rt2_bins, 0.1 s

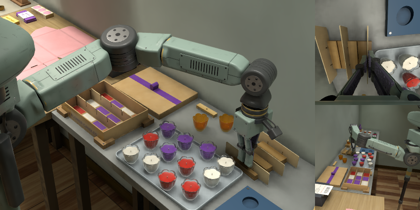R 580 -500 46, 0 0 -100, -91 42 0, 2. Base. Camera -364 -751 877, 72 39 -58, 48 -88 0

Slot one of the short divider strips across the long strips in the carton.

0 128 128 128 128 128 128 255 128 128 128
